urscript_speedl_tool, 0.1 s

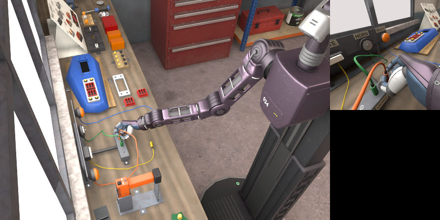R -168 1148 831, -56 60 -58, -73 -3 68, 0, tips 16 30 88, 15 48 91, 6 37 53, -9 36 47, -19 35 43. Base. Camera 2039, 3 75 66, 100 -3 0

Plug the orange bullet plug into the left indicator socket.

speedl(in_tool([0.000, 0.000, 0.000, -0.11, -0.24, -0.15]), a=5)
rq_move(255)
set_thumb([0.008, 0.024, -0.025])
set_index([0.007, -0.011, -0.011])
set_middle([0.000, 0.000, 0.000])
set_ring([0.000, 0.000, 0.000])
set_little([0.000, 0.000, 0.000])
set_base([0.000, 0.000, 0.00])
